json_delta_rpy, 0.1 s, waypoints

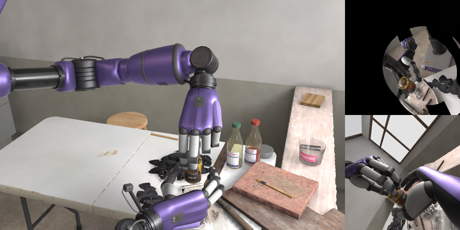R 741 139 171, 58 82 -1, 82 -58 2, 98, tips 27 20 218, 41 146 219, 11 142 219, -18 72 107, -38 69 97. L 742 148 226, 0 -2 -100, 58 82 -2, 49, tips 17 -41 217, 42 -114 219, 11 -119 219, -18 -75 98, -39 -73 89. Camera 219 -827 935, 38 81 -44, 90 -43 -2

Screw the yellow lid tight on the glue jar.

{"right": {"position": {"x": 0.6, "y": -0.6, "z": -0.3}, "rotation": {"roll": -0.1, "pitch": 0.0, "yaw": 0.1}, "grip": 0.60, "thumb": {"thumb_x": 0.1, "thumb_y": -1.3, "thumb_z": -0.3}, "index": {"index_x": 0.6, "index_y": -0.7, "index_z": 0.1}, "middle": {"middle_x": 0.0, "middle_y": 2.1, "middle_z": 0.0}, "ring": {"ring_x": 0.6, "ring_y": -2.1, "ring_z": 7.8}, "little": {"little_x": 0.0, "little_y": 0.0, "little_z": 3.0}}, "left": {"position": {"x": 0.4, "y": 0.7, "z": 1.1}, "rotation": {"roll": 0.2, "pitch": -0.1, "yaw": 0.3}, "grip": 0.21, "thumb": {"thumb_x": 7.8, "thumb_y": -29.2, "thumb_z": -6.2}, "index": {"index_x": -3.0, "index_y": 14.6, "index_z": -4.0}, "middle": {"middle_x": -0.6, "middle_y": 14.6, "middle_z": -5.0}, "ring": {"ring_x": -0.2, "ring_y": -0.2, "ring_z": -0.4}, "little": {"little_x": 0.8, "little_y": 0.1, "little_z": 0.1}}}
